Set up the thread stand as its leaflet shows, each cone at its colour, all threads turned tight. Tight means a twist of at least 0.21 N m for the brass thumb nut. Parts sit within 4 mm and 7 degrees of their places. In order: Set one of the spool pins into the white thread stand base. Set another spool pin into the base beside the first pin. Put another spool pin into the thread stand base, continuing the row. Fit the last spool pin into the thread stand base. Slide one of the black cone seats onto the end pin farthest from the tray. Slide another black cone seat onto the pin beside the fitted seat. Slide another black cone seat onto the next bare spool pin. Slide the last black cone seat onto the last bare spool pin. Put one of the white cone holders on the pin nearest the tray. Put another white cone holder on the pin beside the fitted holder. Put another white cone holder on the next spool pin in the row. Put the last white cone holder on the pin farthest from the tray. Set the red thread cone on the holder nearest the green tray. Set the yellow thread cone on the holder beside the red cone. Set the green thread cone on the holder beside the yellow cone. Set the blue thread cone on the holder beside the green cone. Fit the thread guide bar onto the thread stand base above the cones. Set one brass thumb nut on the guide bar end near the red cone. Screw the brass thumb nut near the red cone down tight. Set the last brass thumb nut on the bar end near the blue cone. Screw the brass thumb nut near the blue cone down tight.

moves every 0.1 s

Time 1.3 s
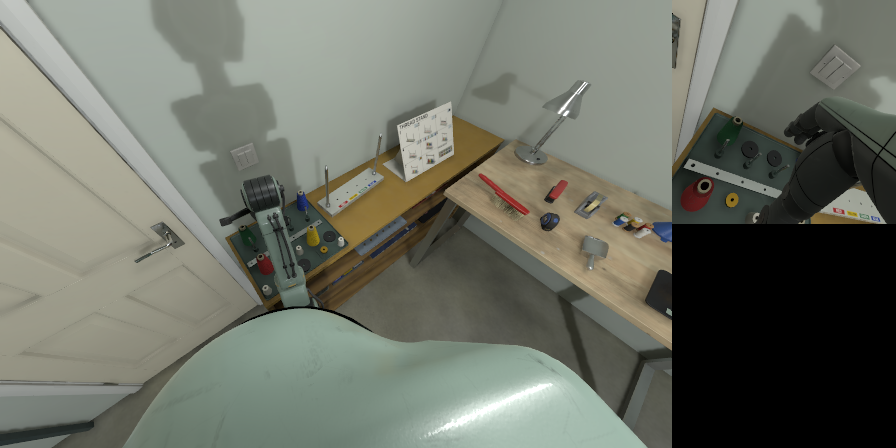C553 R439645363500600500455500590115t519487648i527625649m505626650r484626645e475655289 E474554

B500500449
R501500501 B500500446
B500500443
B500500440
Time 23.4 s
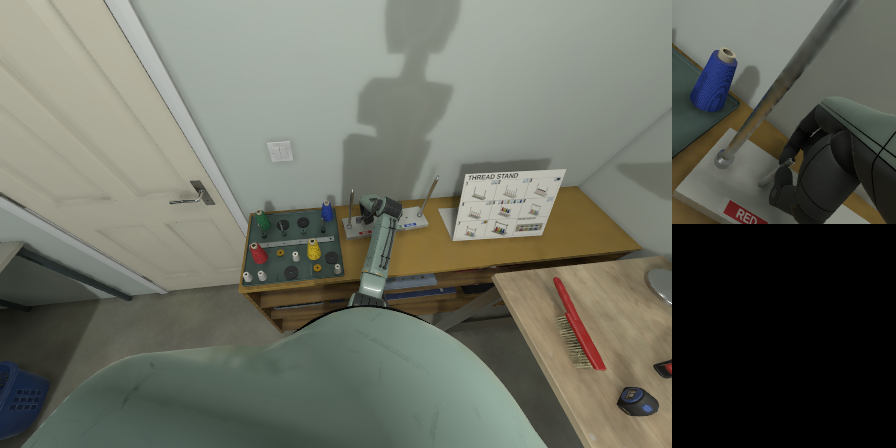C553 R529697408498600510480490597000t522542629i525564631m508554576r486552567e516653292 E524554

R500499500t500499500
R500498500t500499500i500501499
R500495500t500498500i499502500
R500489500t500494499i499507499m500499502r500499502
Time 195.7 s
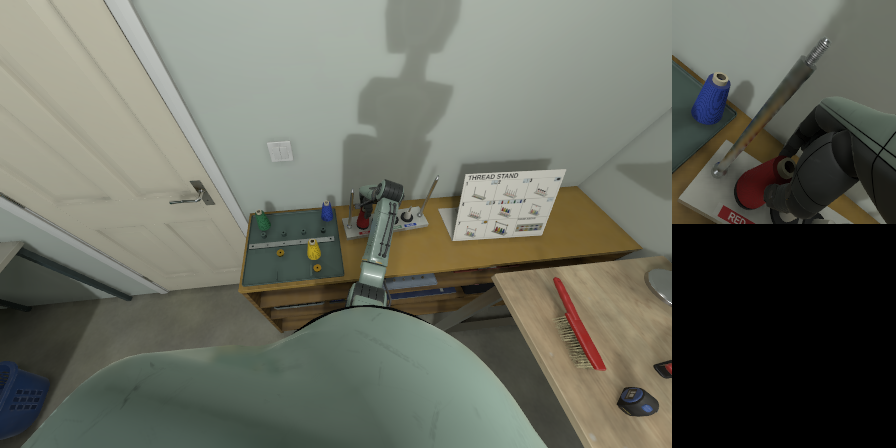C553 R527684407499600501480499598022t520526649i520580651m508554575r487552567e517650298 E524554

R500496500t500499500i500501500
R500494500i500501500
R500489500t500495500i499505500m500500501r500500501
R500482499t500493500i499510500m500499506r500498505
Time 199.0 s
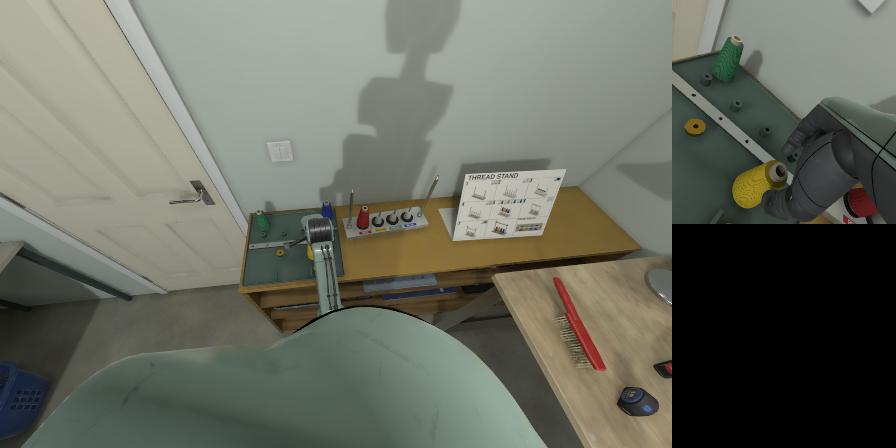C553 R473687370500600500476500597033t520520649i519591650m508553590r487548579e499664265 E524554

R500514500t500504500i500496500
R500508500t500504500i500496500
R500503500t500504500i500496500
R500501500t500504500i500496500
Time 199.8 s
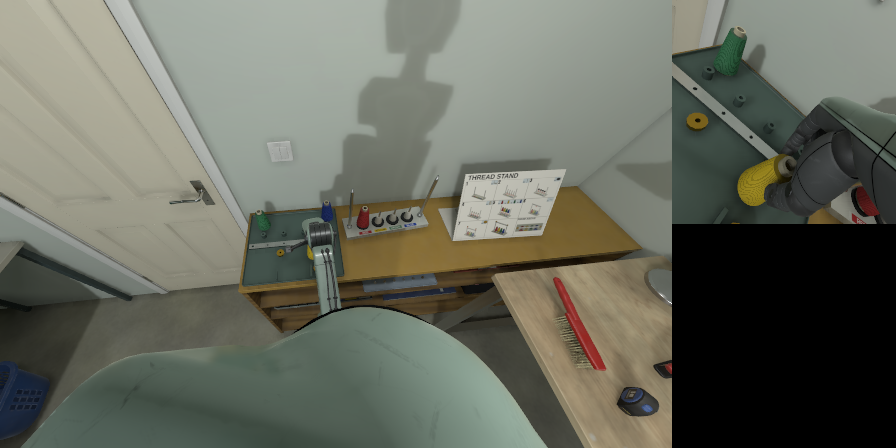C553 R473691370500600500476500597021t520528649i520584650m508553590r487548579e499664263 E524554

Rt500507498i500493498m500500498r500500498
Rt501513497i501487497m500499496r500500496
R500497500t501515497i502486497
R500493500t501516497i502486497m500500496r500500496
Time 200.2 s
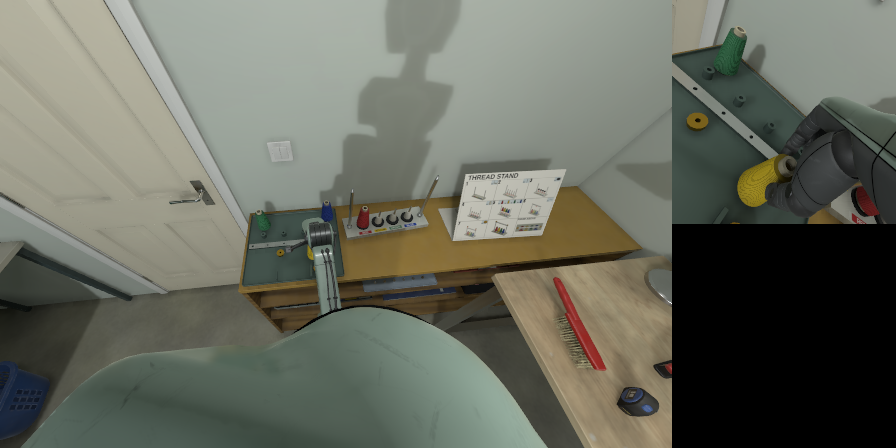C553 R473691370500600500476500597019t519529648i520582650m508552586r487548576e499664263 E524554

R500488500i502485497m500500496r500500497
R500485500i502485496m500500496r500500497
R500484500t502515496m500500496r500501497
R500484500
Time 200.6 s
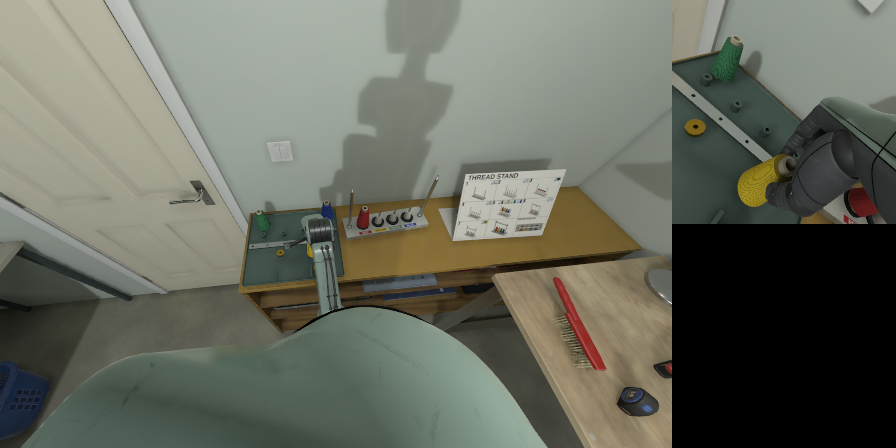C553 R473685370500600500476500597018t519529649i520582650m509552582r487549572e499664265 E524554

R500488500m500500496r500501497
R500491500
R500494500t503516497m500500497r500501497
hold
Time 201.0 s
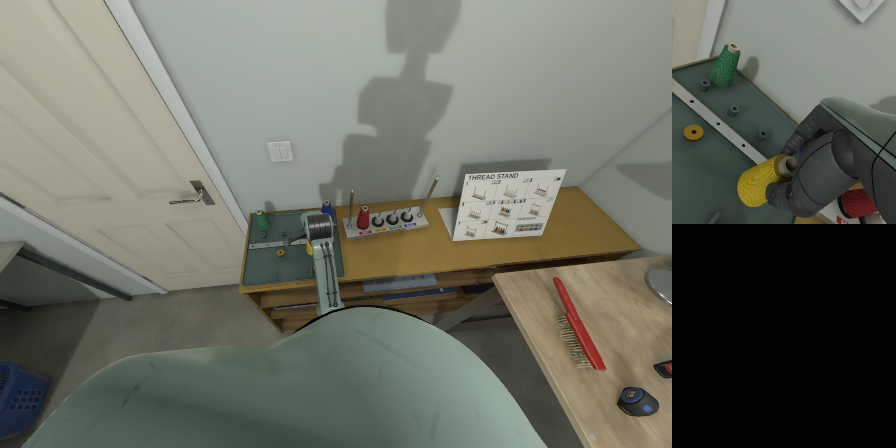C553 R473680370500600500476500597018t519529648i520582650m509552578r487550569e499663267 E524554

Rm500501498r500501498
hold
R502499501
R510495502
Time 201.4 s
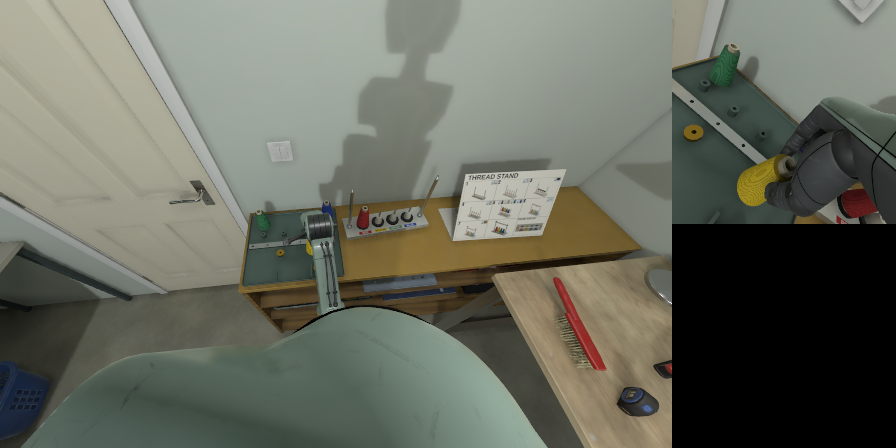C553 R474680370500600500476500597019t520529649i520582650m509553576r487551567e499663267 E524554

R519489504
R530482508
R538477510
R544474512500501500500
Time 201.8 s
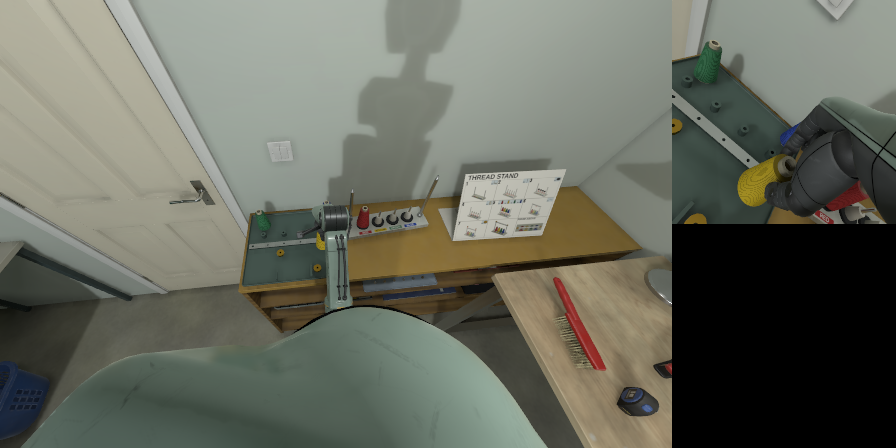C553 R486673373500600500476500597019t520529649i520582650m509553576r487551567e501662273 E524554

R546474512
R547473513
R547474514500501499500
R546475517
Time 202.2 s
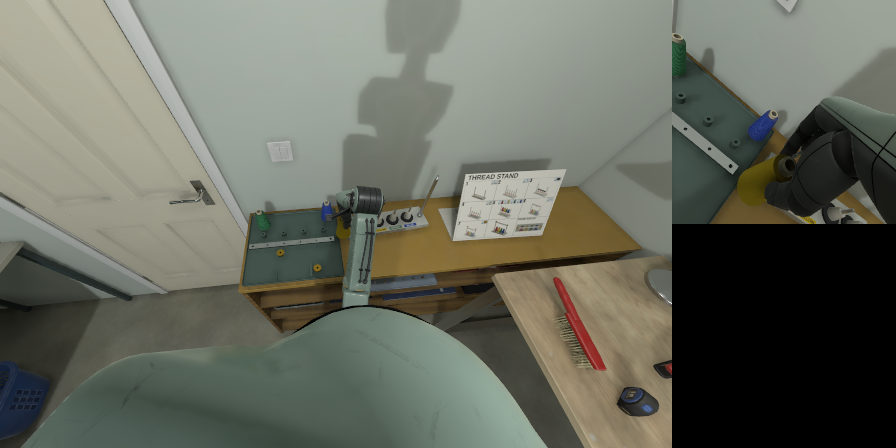C553 R507661379500600500477500597019t520529649i520582650m509553576r487551567e508658284 E524554

R545477520500501500500
R545480524500501500500
R544484529500501499500
R542489534500502499500
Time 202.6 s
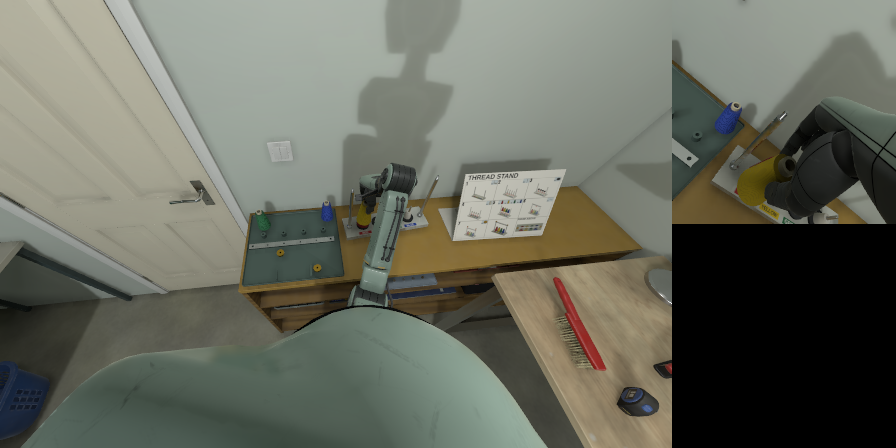C553 R527653390500600500478500598019t520529649i520582650m509553576r487551567e519650298 E524554

R538495536
R533503536
R529511533
R520518525
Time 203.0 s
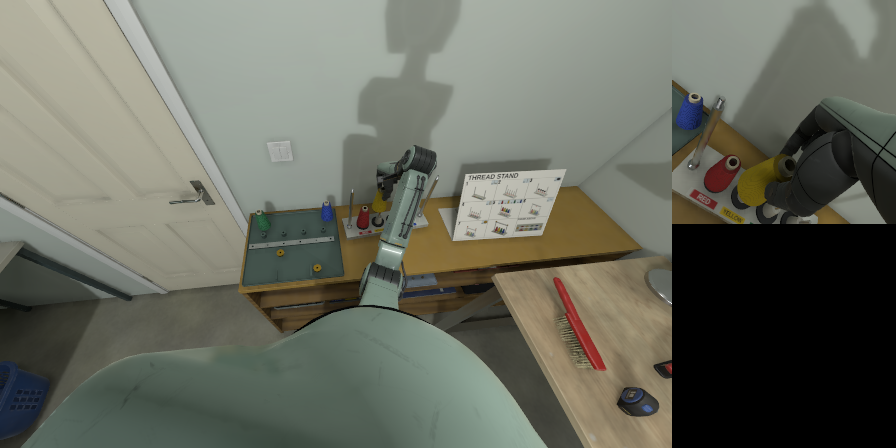C553 R542654405500600499479501598019t520529649i520582650m509553576r487551567e527640309 E524554

R511521517
R504520509
R500516503
R499509500
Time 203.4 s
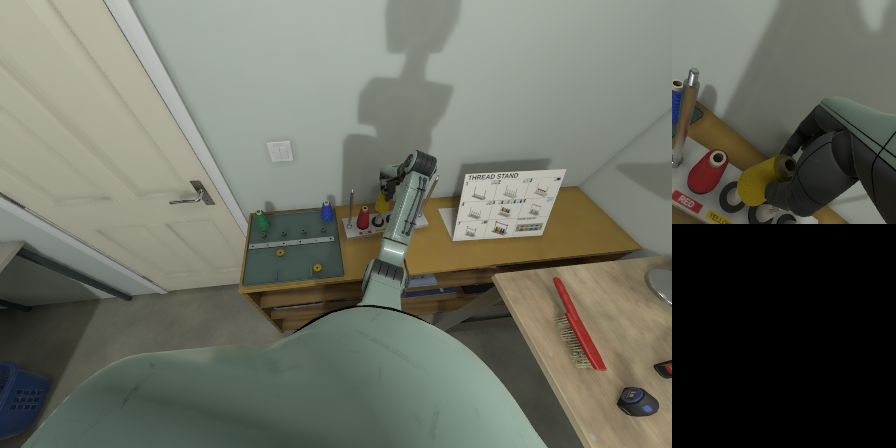C553 R546662410500600499479501598019t520529649i520582650m509553576r487551567e528640309 E524554

R499503499501501500500
hold
R499500500
hold
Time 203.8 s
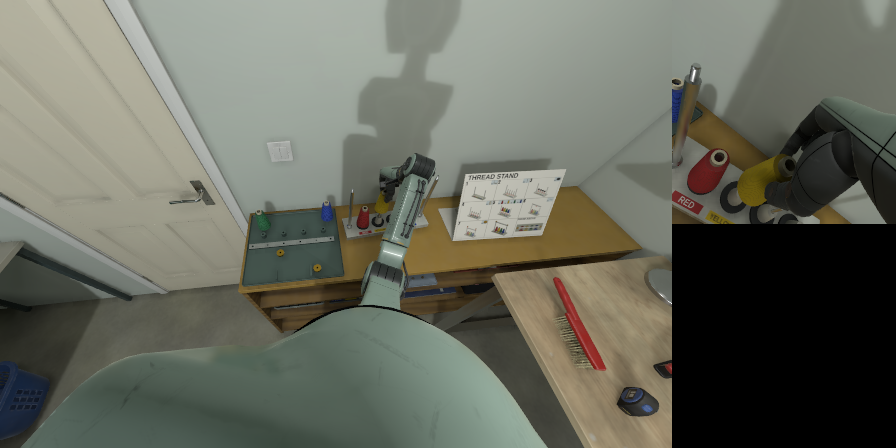C553 R546663410500600500480500598019t520529649i520582650m509553576r487551567e527640309 E524554

hold
R500502500
R500505500
R500506499
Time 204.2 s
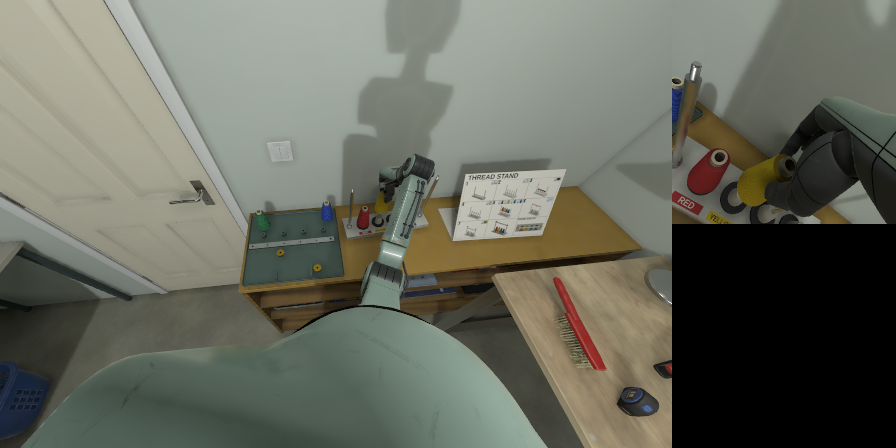C553 R546664411500600500480500598019t520529649i520582650m509553576r487551567e527641308 E524554

R500506499
R500510500
R500515500
R500520500
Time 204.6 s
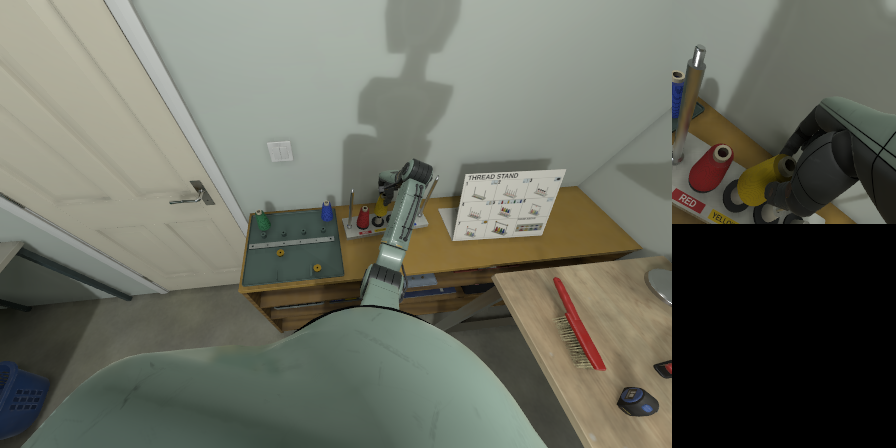C553 R546669410500600500480500598019t520529649i520582650m509553576r487551567e527642307 E524554

R500524500
R500526500
R500523500
R500517500
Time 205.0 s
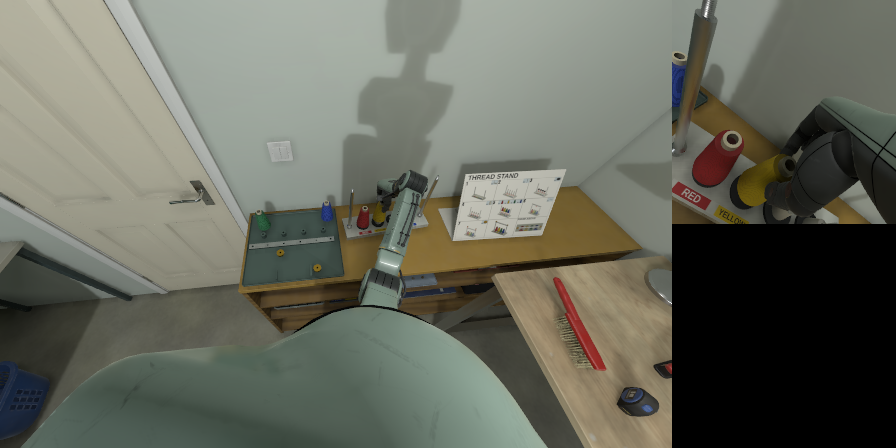C553 R546680411500600500480500598019t520529649i520582650m509553576r487551567e526644304 E524554

R500513499
R499508499
R500504500
R500501500
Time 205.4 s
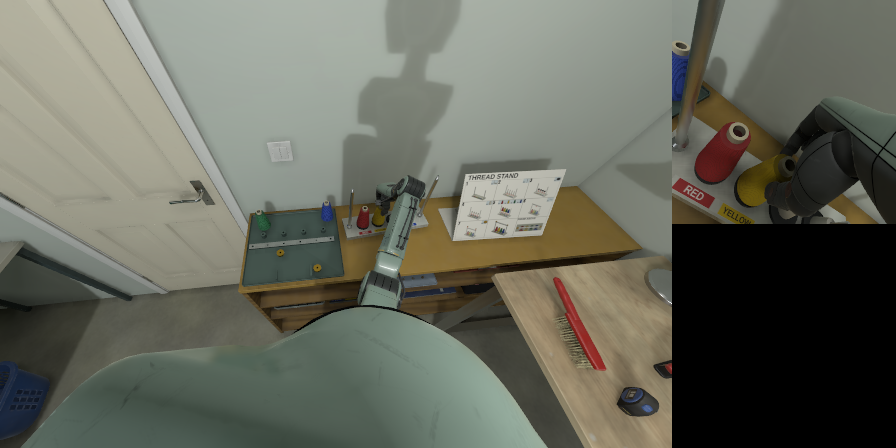C553 R546684410500600500480500598019t520529649i520582650m509553576r487551567e525645304 E524554

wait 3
Rt501508499i501493499
R500499500t501500500i500499500
Rt500499500i500501500
R500498500
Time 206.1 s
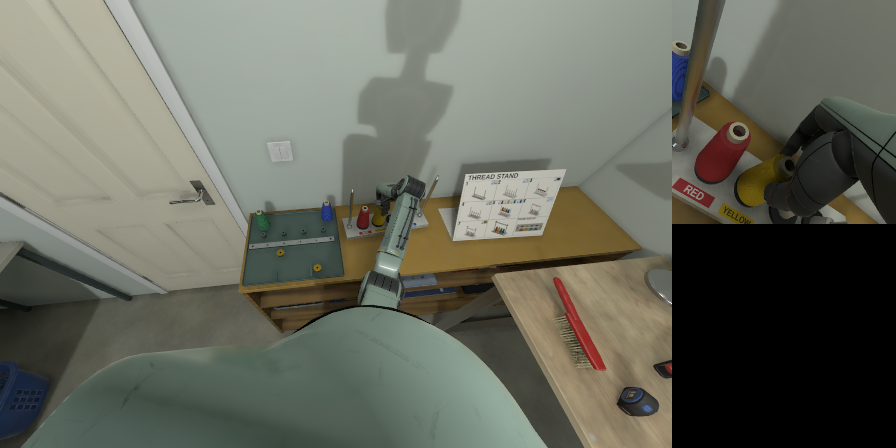C553 R546684410500600500480500598021t520528649i520583650m509553576r487551567e525645303 E524554

R500496500t500499500i500501500
R500494500i500501500
R500488500t500495500i500505500m500500501r500500501
R499481500t500492500i500508500m500499506r500498506
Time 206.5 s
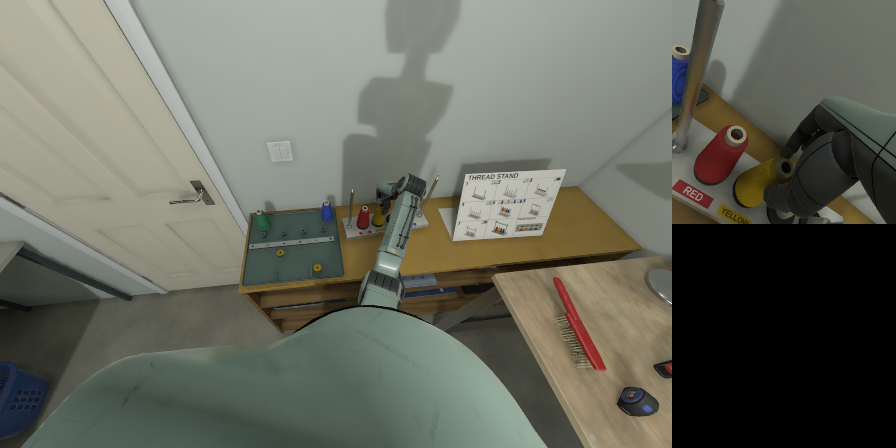C553 R546681410500600501480499598024t520526649i520585650m509553576r487551567e525644304 E524554

R496475495t500490500i500511500m500498509r500499508
R492472488m500498509r500500508
R484477476500499501500m499500507r500499506
R475484466m499501505r500499504
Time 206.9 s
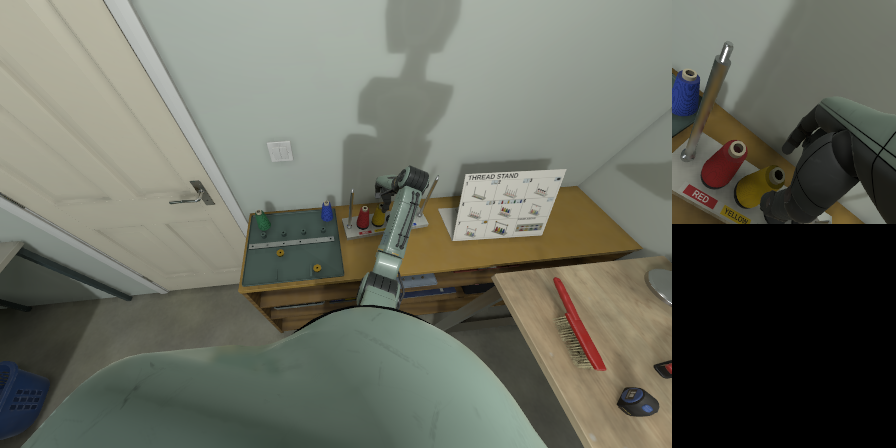C553 R542670405500600501480499598037t520517649i520595650m508551586r487549576e524646302 E524554

R469491460t500499500r500499503
R466495458
R463499460498499500500t499500500
R460500465
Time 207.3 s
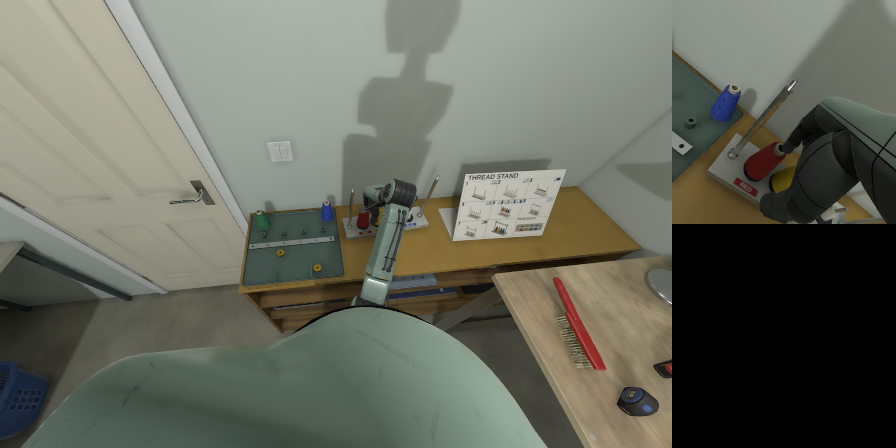C553 R527667387500600501479499598039t520516649i520596650m508552589r487548579e516655289 E524554

R454501477
R449501489
R446502500499499500500
R445502507
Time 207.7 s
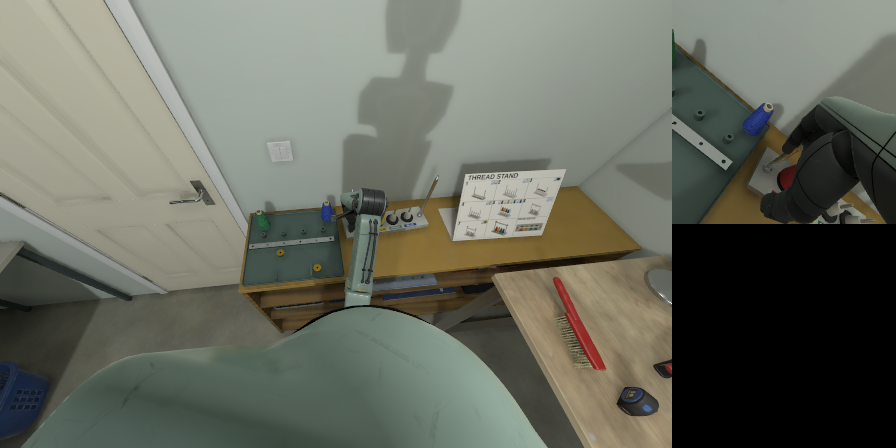C553 R505667381500600500479500598039t519516649i520596650m508552589r487548579e507659283 E524554

R446501512500499501500
R448501514500499501500
R448501514
R448501515
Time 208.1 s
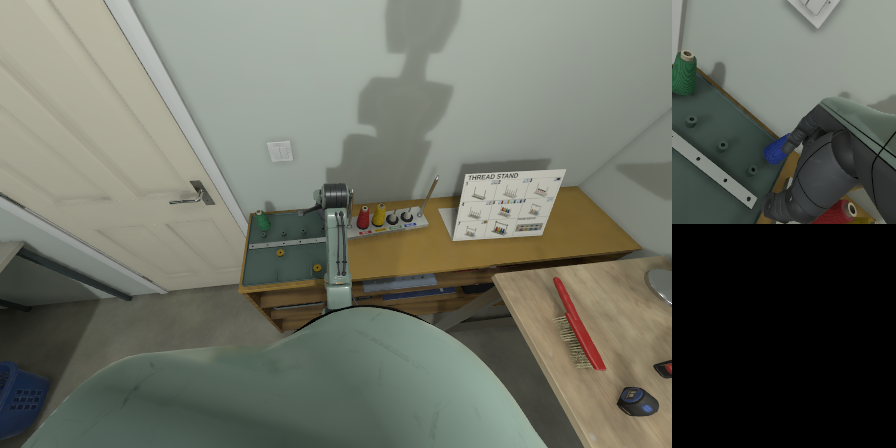C553 R481667387500600500478500597039t519516649i520596650m508552589r487548579e499657287 E524554

R448501515
R448501515501499500500
R448501516
R448501516
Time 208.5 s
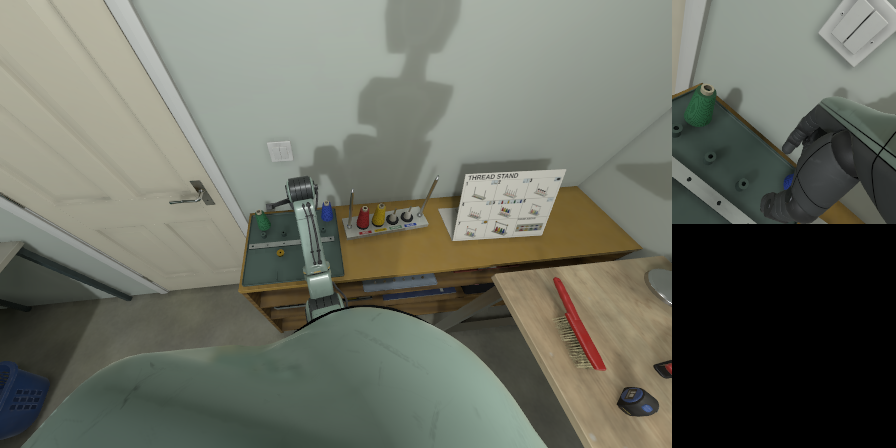C553 R458668394501600500477500597039t519516649i520596650m508552589r487549579e489653293 E524554

R448502516500499501500
R448502516
R449503516
R450505516
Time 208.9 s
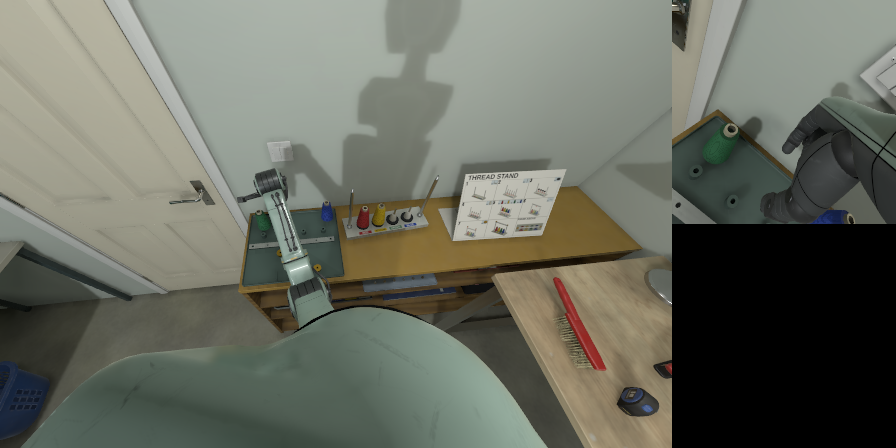C553 R435669401501600499476501597038t519516649i520596650m508552589r487549579e478646301 E524554

R453508515
R458510513
R468514510
R478518507
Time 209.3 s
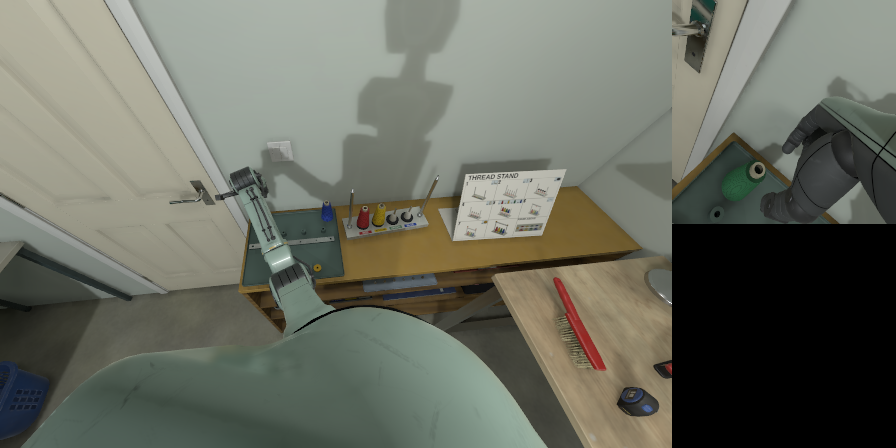C553 R416674406501600499476501597038t519516649i520596650m508552589r487549579e469639306 E524554

R490518504
R498514502
R502509501
R502503500
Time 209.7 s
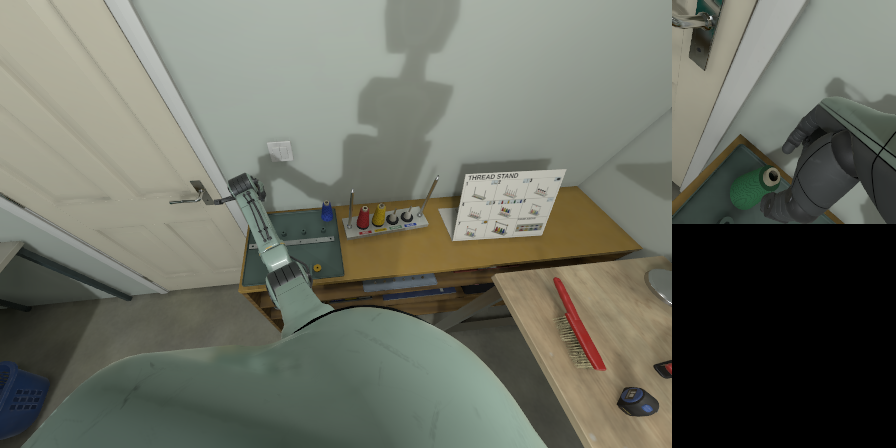C553 R413680407500600500476500597038t519516649i520596650m508552589r487549579e467638306 E524554

hold
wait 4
R501499500
hold
hold
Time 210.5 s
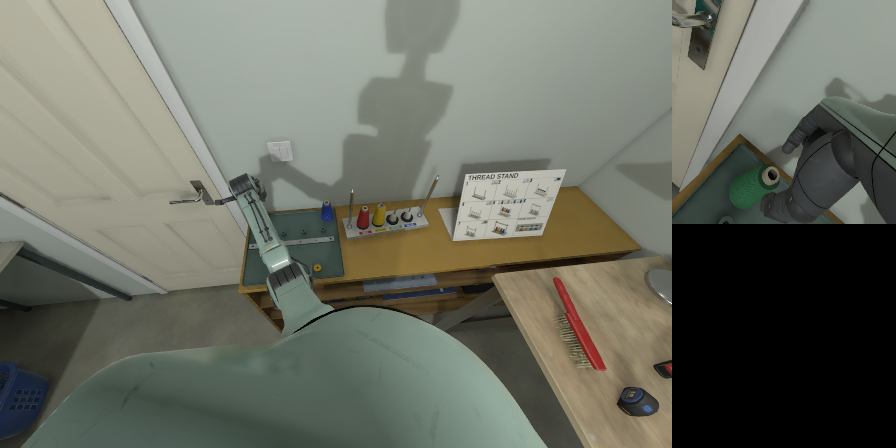C553 R413680407500600500476500597038t519516649i520596650m508552589r487549579e468639306 E524554

hold
R500510501t500503500i499497500
R500519501t500505500i499495500
R500522500i500495500
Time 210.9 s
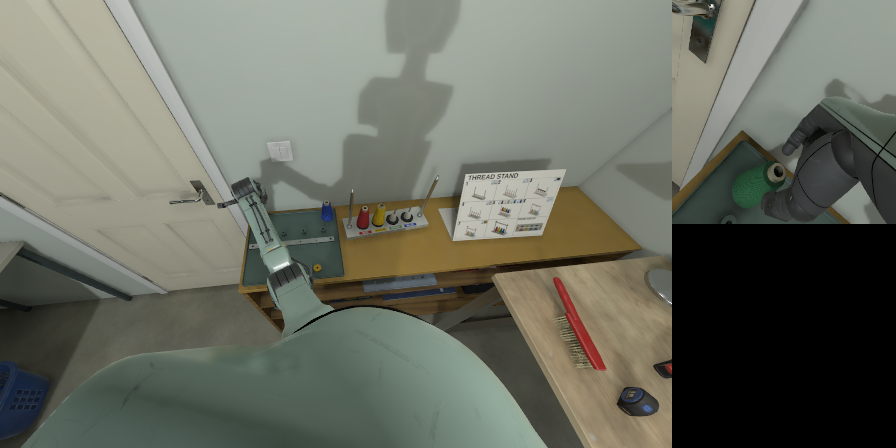C553 R413685408500600500476500597034t519519649i519593650m508552589r487549579e468639306 E524554

R499519500t500504500i500495500
R499513500t500504500i500495500
R500508500t500504500i500495500
R501504500t500504500i500495500
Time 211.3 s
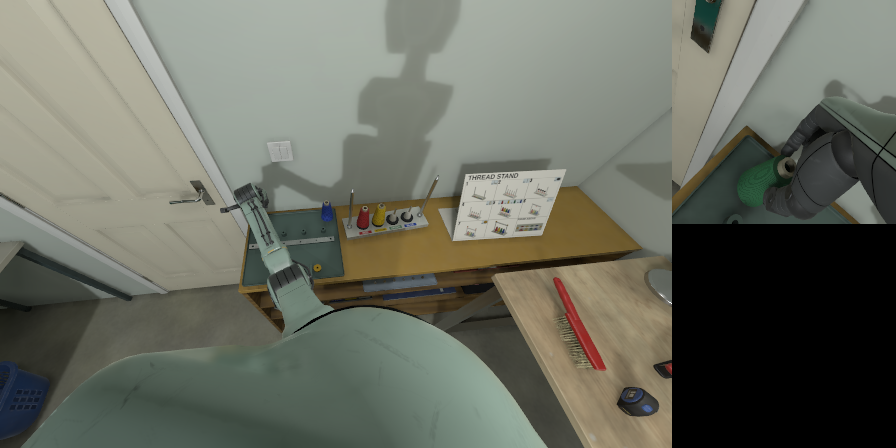C553 R413691408500600500476500597027t519524649i520588650m508552589r487549579e468639305 E524554

R501502500t500505500i500495500
Rt500505500i500495500
Rt500505500i500494500
Rt500500499i500494500
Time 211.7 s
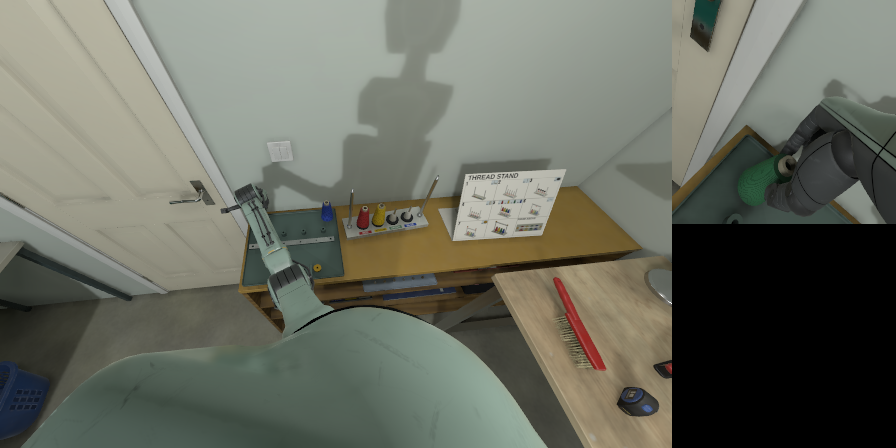C553 R413691408500600500476500597020t519528649i520583650m508552589r487549579e468639305 E524554

Rt500503499i500497499
Rt501509498i501492498m500500498r500500498
Rt502516497i502488497m500500496r500500496
R500496499t502517496i502486496
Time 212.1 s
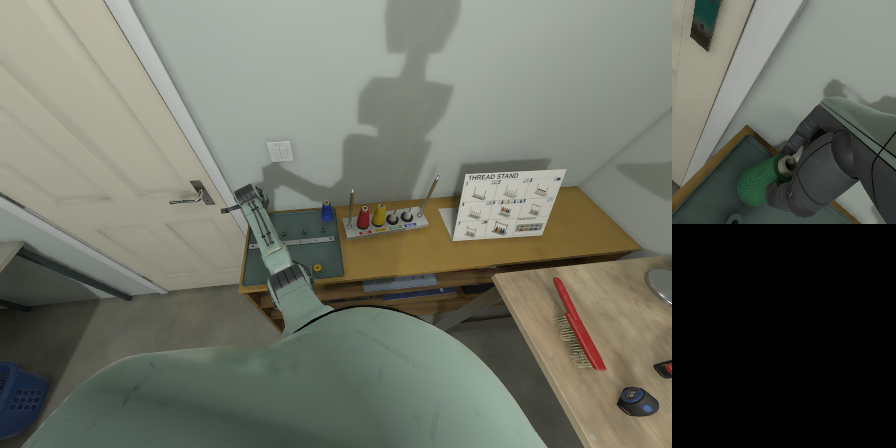C553 R413691408500600500476500597019t519529648i520582650m508552586r487549577e468639305 E524554

R500492499i502485496m500500496r500500496
R500488500t501516497m500500496r500500497
R500485500r500500497
R500484500m500500496r500501497
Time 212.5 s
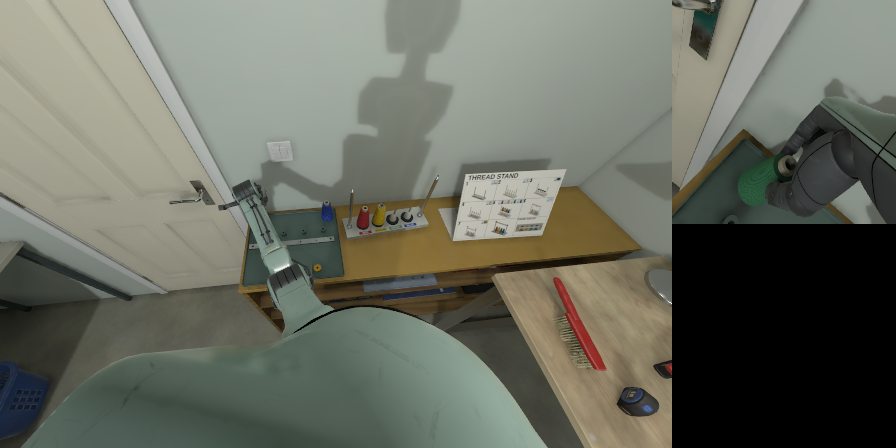C553 R413686407500600500476500597018t519529649i520581650m508552582r487549573e468639305 E524554

R500485500
R500487500m500500496r500501497
R500490500
R500494500m500501497r500501497
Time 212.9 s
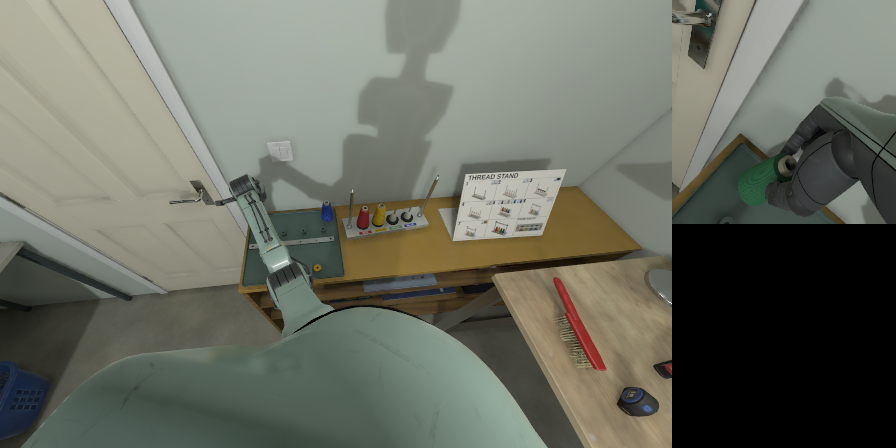C553 R413681408500600500476500597018t519529649i520582650m508552578r487550570e468639306 E524554

hold
hold
R510496502m500501499r499501499
R521492503
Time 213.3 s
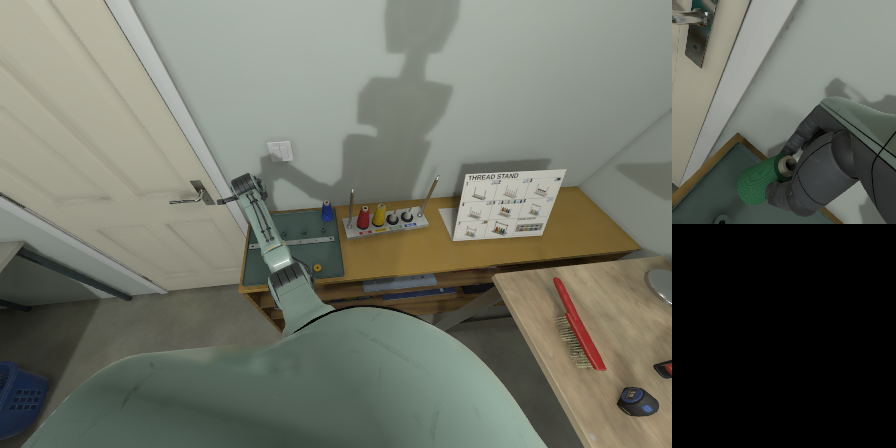C553 R416680408500600500476500597019t519529649i520582650m508554576r486551568e469639306 E524554

R532488504
R540485506
R546483507
R548482507
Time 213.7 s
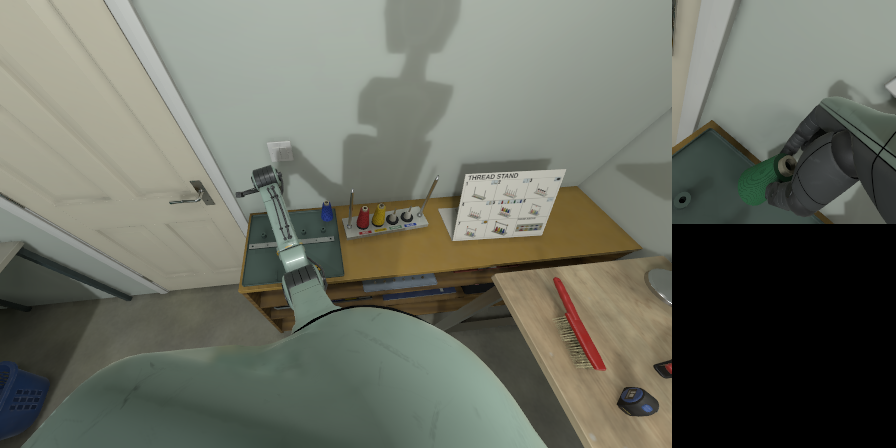C553 R434673411500600500476500597019t519529649i520581650m508554576r486551567e476642306 E524554

R549482507
R549482507
R549482507500501500500
R549482507
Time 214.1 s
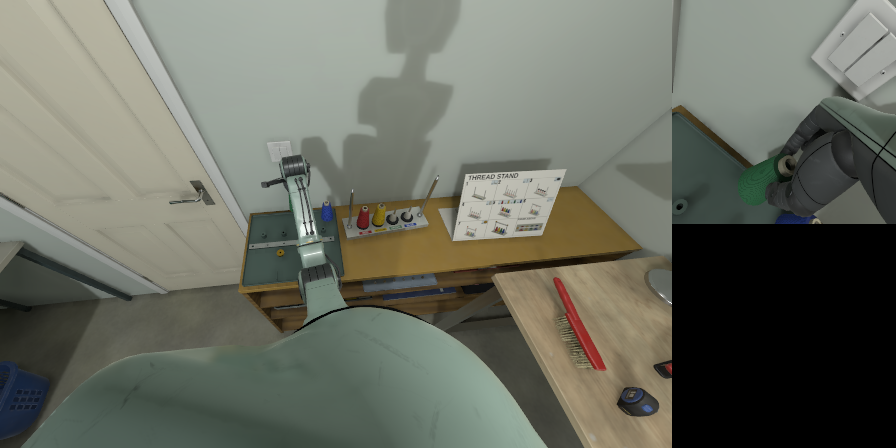C553 R456665414499600500477499597019t519529649i520581650m508554576r486551567e486642309 E524554

R549483507
R549483508
R549484508499501500500
R550485508
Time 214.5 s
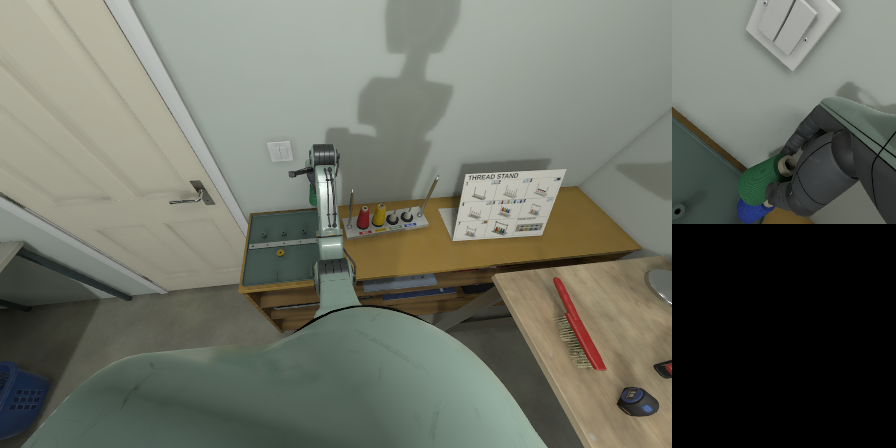C553 R478658417499600500477500597019t519529649i520581650m508554576r486551567e495641313 E524554

R551487508
R551490508500501499500
R551491507
R551492506
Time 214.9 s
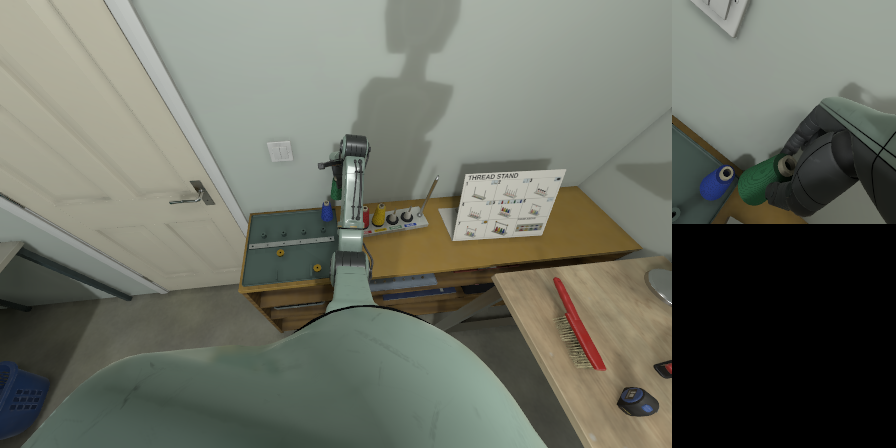C553 R501653421500600500478500598019t519529649i520581650m508554576r486551567e506637317 E524554

R552494502
R552495499500501500500
R552496496
R552495495t503516496
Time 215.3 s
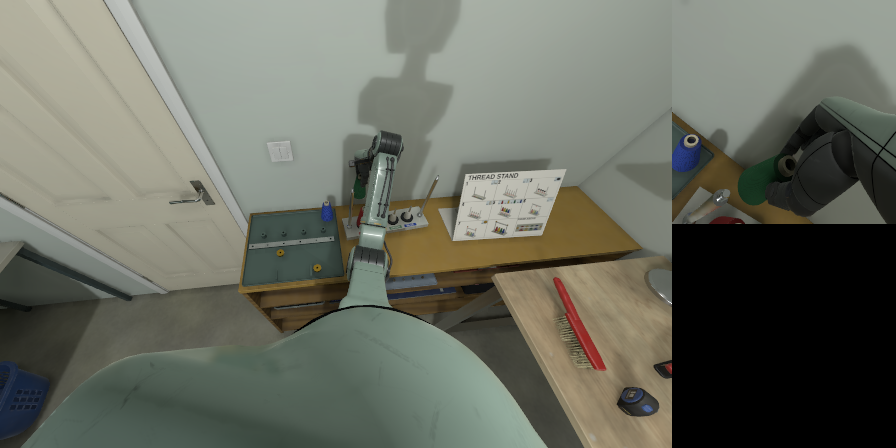C553 R524651420499600500479500598019t519529649i520581650m508554576r486551567e517635318 E524554

R552495494
R552496494
R552498494
R551500493
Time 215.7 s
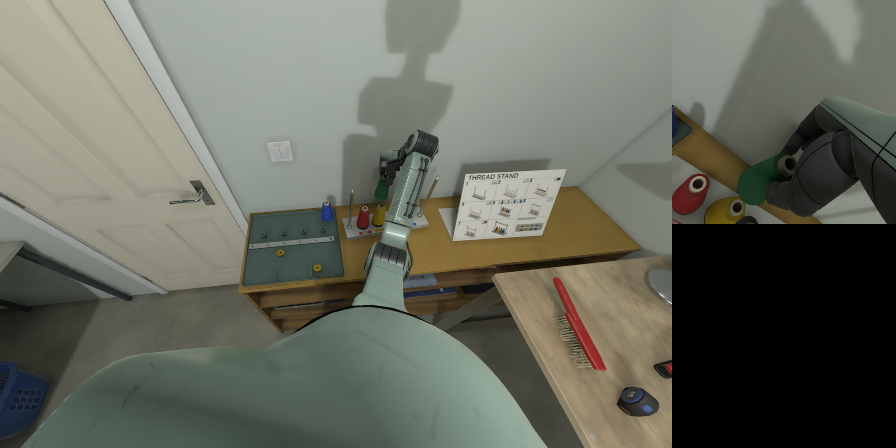C553 R548650418499600500479500598019t520530649i520582650m508554576r486551567e529631318 E524554

R545507493
R537515493
R525520493500501499500
R514522494
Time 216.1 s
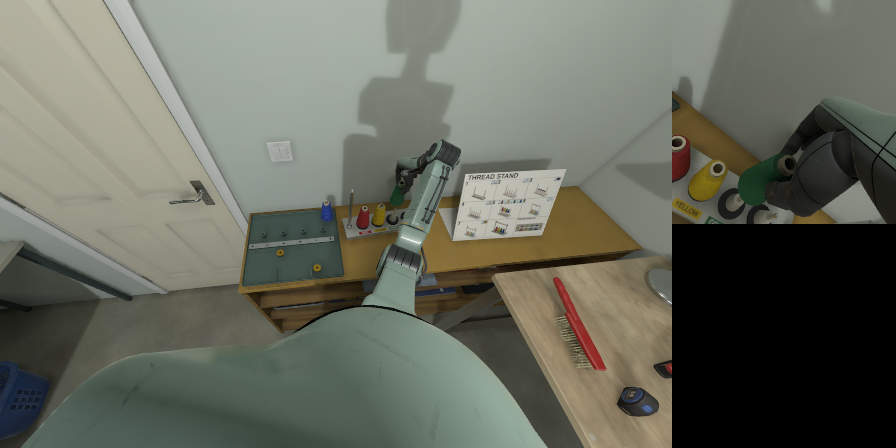C553 R562657415500600500480500598019t520530649i520582650m508554576r486551567e537630315 E524554

R506520497
R502515499500500500500
R500507500
hold
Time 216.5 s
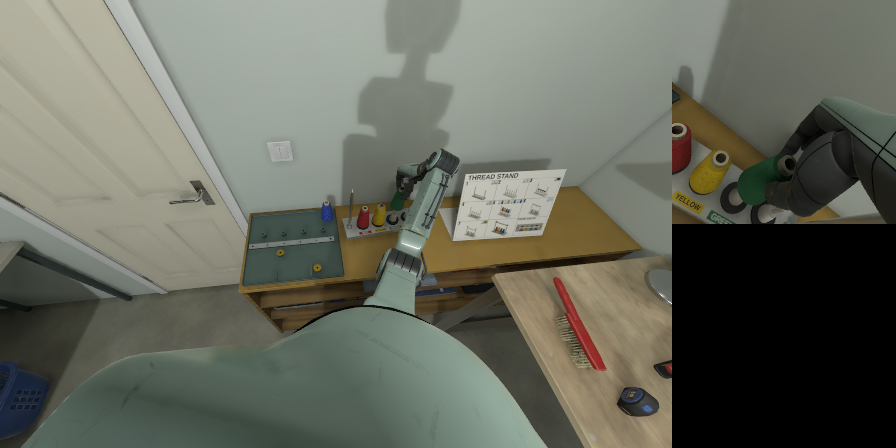C553 R563663414499600499480501598019t520530649i520582650m508554576r486551567e537632313 E524554

R499499500
Rt501515496
hold
hold
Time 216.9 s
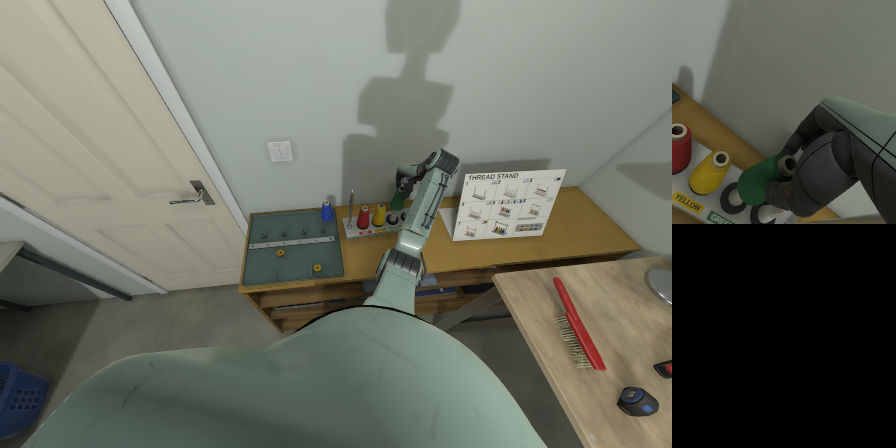C553 R563663414500600499480500598019t520529648i520581650m508554576r486551567e537632313 E524554

R501502500
R501505499
R501507499
R500507500
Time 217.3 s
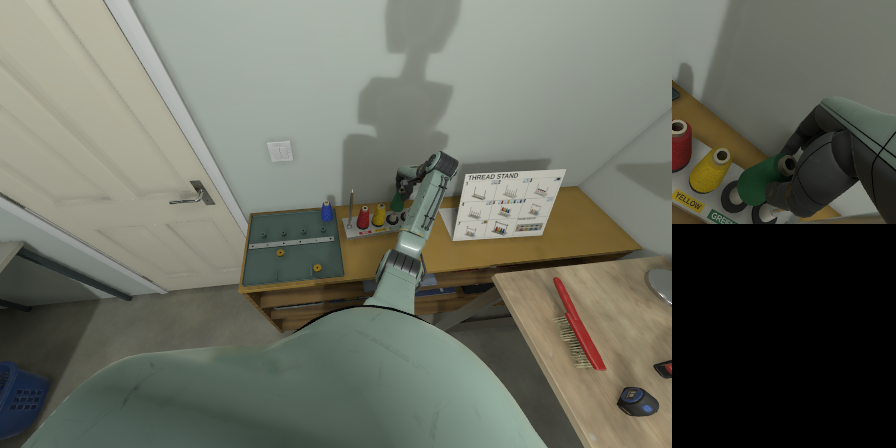C553 R563665414500600500480500598019t520529648i520581650m508554576r486551567e537633313 E524554

R500510500
R500515499
R500521499
R500524500
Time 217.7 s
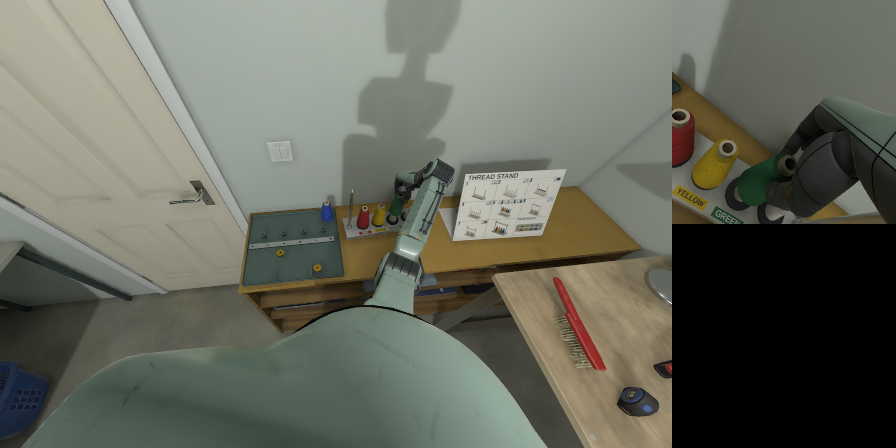C553 R563673414500600499480501598019t520529648i520581650m508554576r486551567e536634311 E524554

R500525500
R500523500
R500518500
R500512500
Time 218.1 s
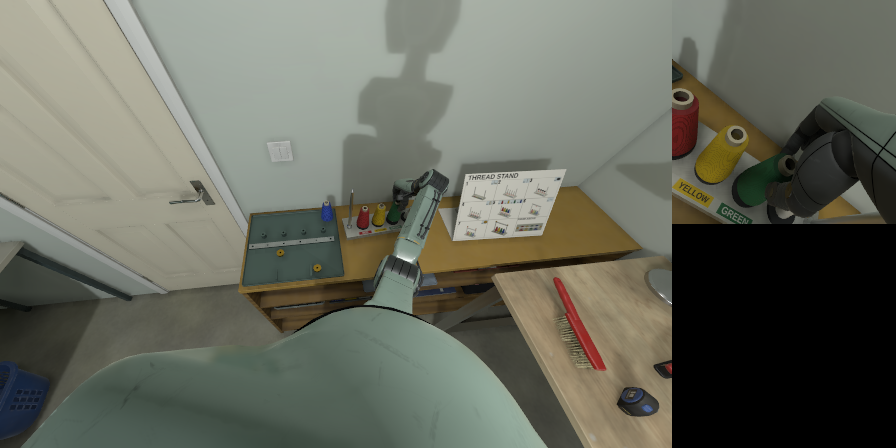C553 R564682414500600499480501598019t520529648i520581650m508554576r486551567e536636310 E524554

R500507500
R500504499
R500502499
R500500500
